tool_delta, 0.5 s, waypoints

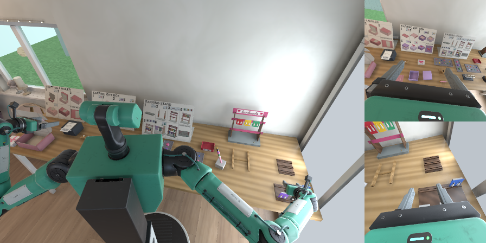R 608 963 562, 19 60 78, 97 0 -24, 59. L -713 607 724, 26 53 81, 95 0 -31, 110. Base. Camera 1096, -1 65 76, 100 2 0

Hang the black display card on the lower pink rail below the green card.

R415550471500506500500 L500500500 B500500500
